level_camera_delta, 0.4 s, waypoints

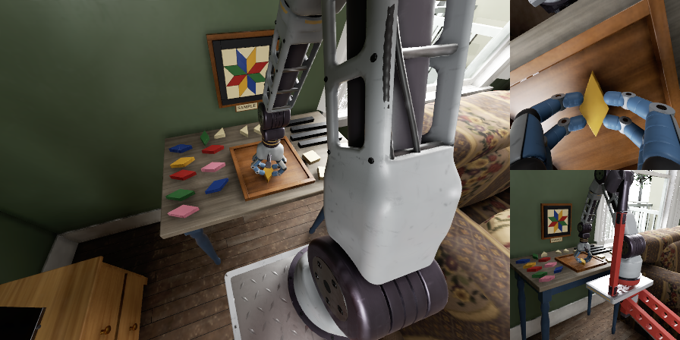R 52 519 432, 0 100 0, -99 0 11, 26, tips 18 -22 131, 18 19 131, -18 19 131, -18 -20 131. Camera 541, 0 76 64, 100 0 0

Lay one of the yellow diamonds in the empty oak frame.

R490485497500504500508t500496500i500506500m500507500r500495500
